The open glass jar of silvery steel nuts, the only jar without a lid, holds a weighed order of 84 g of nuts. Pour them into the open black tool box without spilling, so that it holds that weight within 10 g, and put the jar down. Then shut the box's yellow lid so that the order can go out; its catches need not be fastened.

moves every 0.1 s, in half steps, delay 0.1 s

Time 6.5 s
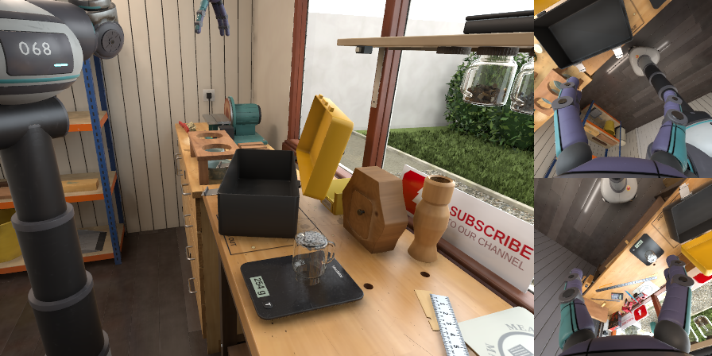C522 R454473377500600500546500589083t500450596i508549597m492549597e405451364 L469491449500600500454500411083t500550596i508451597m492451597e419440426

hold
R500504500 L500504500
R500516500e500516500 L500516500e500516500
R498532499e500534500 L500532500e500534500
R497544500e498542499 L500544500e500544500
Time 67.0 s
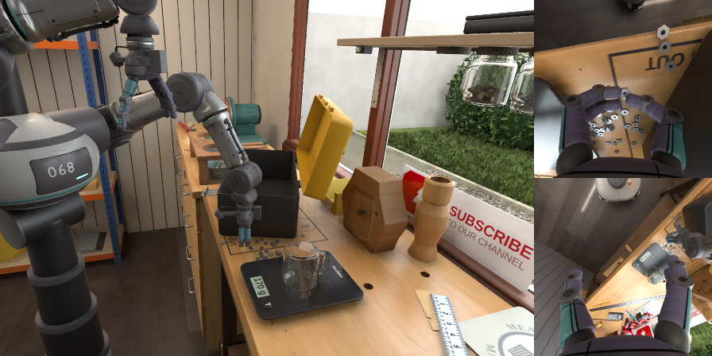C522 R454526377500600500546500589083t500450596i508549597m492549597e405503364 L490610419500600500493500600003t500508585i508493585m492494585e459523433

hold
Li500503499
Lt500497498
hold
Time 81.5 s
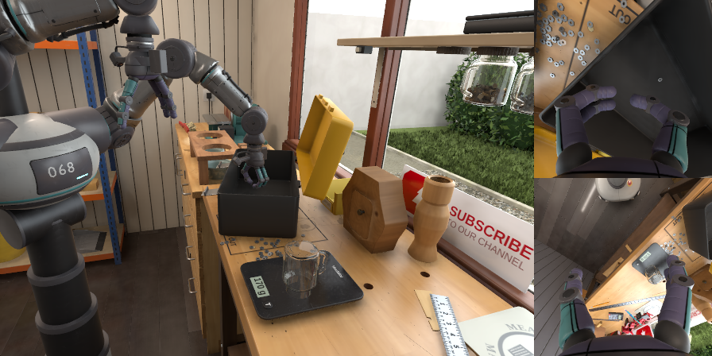C522 R454526377500600500546500589083t500450596i508549597m492549597e405503364 L494581442500600500435500576013t500512584i508488585m492488585e449506446

L497522412500554500500
L496548426500548500500
L497572456498532499500
L500588483498516499500
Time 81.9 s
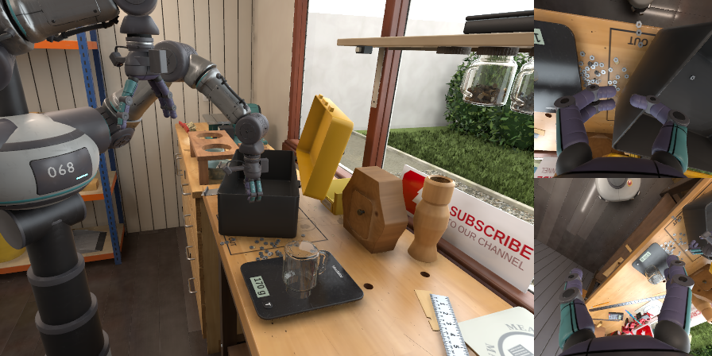C522 R454526377500600500546500589083t500450596i508549597m492549597e405504364 L493585424500600501470499595013t500512584i508488585m492488585e451509438

L500596497500508500500
L500592500500504500500
L500572500500502500500
L499548502500502500500
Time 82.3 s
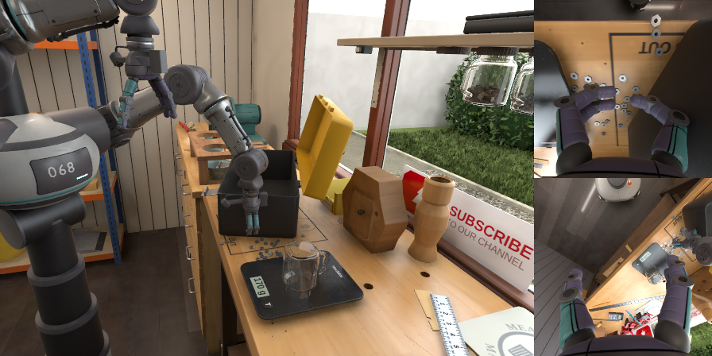C522 R454526377500600500546500589083t500450596i508549597m492549597e405503364 L493605422500600500478500598013t500512584i508488585m492488585e458521435

L499524502
hold
hold
hold
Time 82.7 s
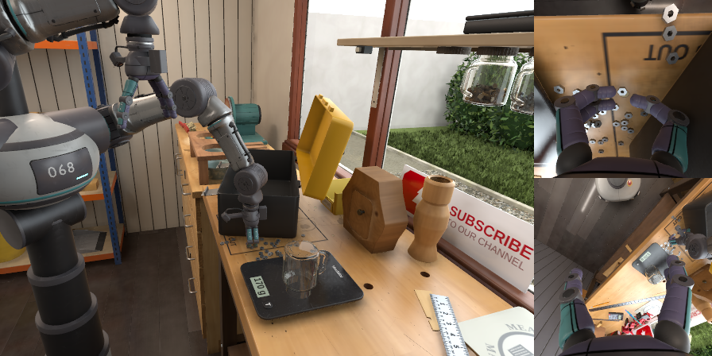C522 R454526377500600500546500589083t500450596i508549597m492549597e405503364 L493612422500600500479500598013t500512584i508488585m492488585e460526434

hold
L498510499500486500500
L500520497500476500500
L501520498500482500500
L500514500
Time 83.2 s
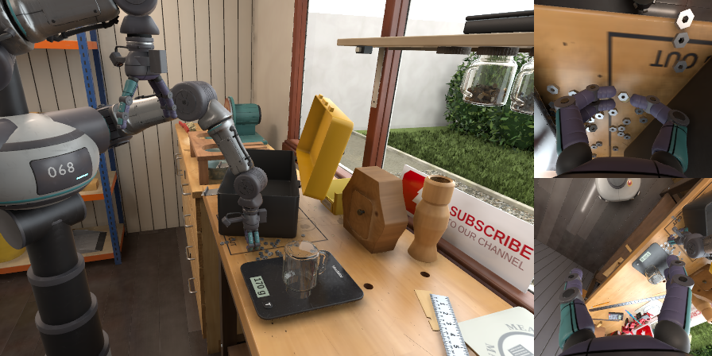C522 R454526377500600500546500589083t500450596i508549597m492549597e405504364 L493614421500600500469500595013t500512584i508488585m492488585e460527433

hold
hold
Lt500498500i500502500m500502500
Lt500495500i500505500m500505500
hold
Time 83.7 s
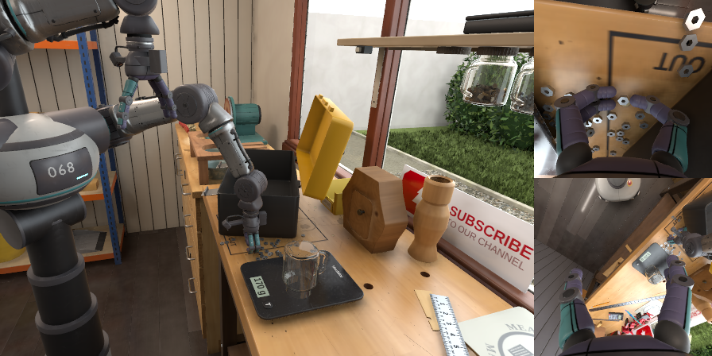C522 R454526377500600500546500589083t500450596i508549597m492549597e405503364 L493616421500600500468500595012t500512584i508489585m492489585e461529433

Lt500498499i500501499m500501499
Lt500499499i500501499m500501499
Lt500499499
Lm500501500
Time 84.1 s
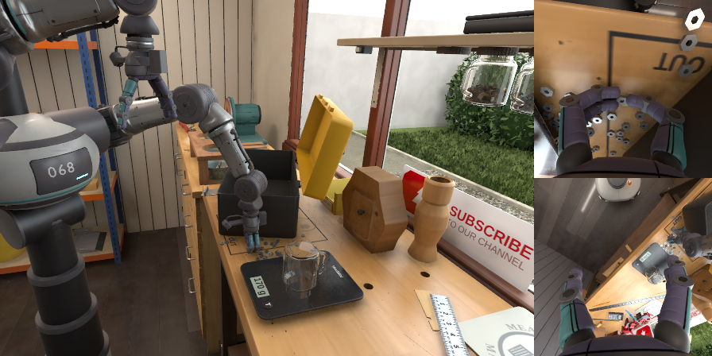C522 R454526377500600500546500589083t500450596i508549597m492549597e405504364 L493616421500600500468500595006t500509583i508492584m492491584e461529433

Lt500500501i500500501m500501501
Lt500500501
L500498500t500499499i500501500m500501499
L500496500t500498499m500501499
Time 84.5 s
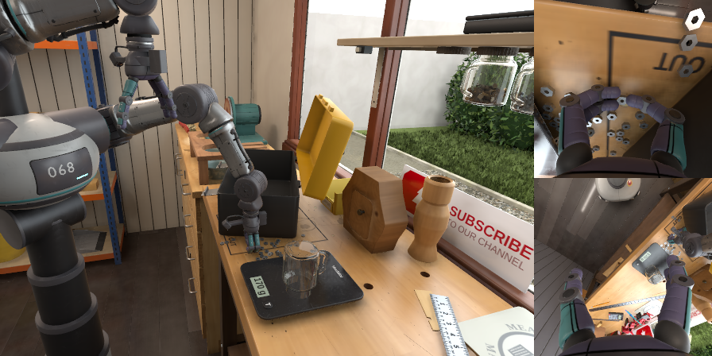C522 R454526377500600500546500589083t500450596i508549597m492549597e405503364 L493615421500600500468500595005t500509584i508492584m492492585e461529433

L500492500
L498482499m500501500
L498448499t500501501i500499501m500500501
L499410502t500499500i500501500m500501500
